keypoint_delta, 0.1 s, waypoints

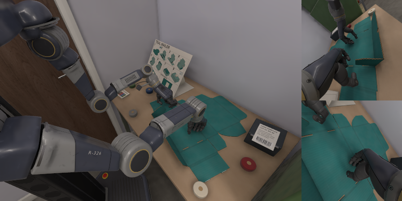R 139 627 445, -19 96 -19, 59 26 77, 24, tips 15 27 125, 21 66 125, 4 67 125, -13 67 122, -28 69 109. L 20 589 599, 9 100 -5, -77 10 63, 28, tips 16 -17 107, 16 -76 107, 6 -43 74, -10 -40 66, -21 -39 59. Base. Camera 649, -8 66 74, 99 12 0

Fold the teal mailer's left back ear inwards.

R495524496482489479503504506t500500500i502521501m499516505r500500500l500501500 L529513536502500506510498502t500500500i500500500m500500500r500500500l500500500 B500501500
